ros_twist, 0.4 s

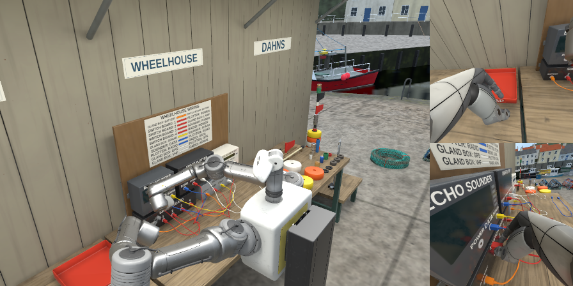R 755 31 183, 64 -1 -77, -2 -100 0, 1, tips 17 39 134, 17 63 135, 7 49 67, -11 47 60. L 499 345 252, 17 -39 -91, -91 -41 0, 16, tips 15 -28 134, 16 -74 135, 7 -47 80, -11 -44 71. Base. Camera -442 903 1168, 61 -69 -38, -76 -65 -3

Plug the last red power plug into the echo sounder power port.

right_twist: {linear: {x: 0.007, y: 0.001, z: 0.000}, angular: {x: 0.00, y: 0.00, z: -0.01}}
right_gripper: {position: 0.000}
right_thumb: {thumb_x: -0.008, thumb_y: -0.049, thumb_z: 0.031}
right_index: {index_x: -0.010, index_y: 0.044, index_z: 0.034}
right_middle: {middle_x: 0.000, middle_y: 0.000, middle_z: -0.003}
right_ring: {ring_x: 0.000, ring_y: 0.001, ring_z: -0.003}
left_twist: {linear: {x: 0.000, y: 0.000, z: 0.000}, angular: {x: 0.00, y: 0.00, z: 0.00}}
left_gripper: {position: 0.016}
left_thumb: {thumb_x: 0.000, thumb_y: 0.000, thumb_z: 0.000}
left_index: {index_x: 0.000, index_y: 0.000, index_z: 0.000}
left_middle: {middle_x: 0.000, middle_y: 0.000, middle_z: 0.000}
left_ring: {ring_x: 0.000, ring_y: 0.000, ring_z: 0.000}
cmd_vel: {linear: {x: 0.000, y: 0.000}, angular: {z: 0.000}}
